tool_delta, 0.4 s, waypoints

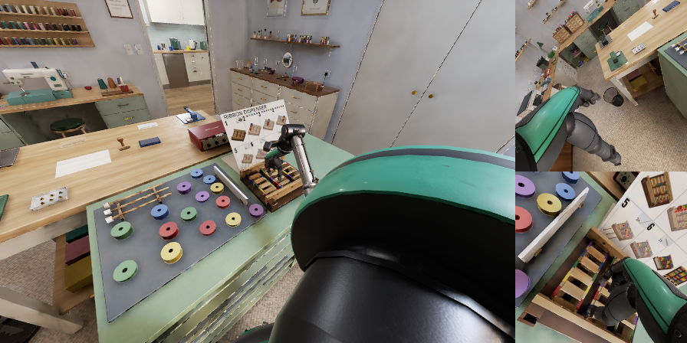R 93 471 557, 18 96 -23, -57 29 77, 28, tips 16 17 125, 15 77 125, 6 44 74, -10 40 66, -21 39 60. L -564 108 -185, 0 100 0, 74 0 -67, 96, tips 15 12 123, 21 -106 124, 4 -106 125, -13 -107 122, -28 -104 102. Base. Head -48 37. Camera 563, 3 63 77, 100 -4 0

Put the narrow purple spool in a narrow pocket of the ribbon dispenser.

R573520458489476495518t499488500i500512500m500500500r500500500l500500500 L501500500500500500500 B500500500
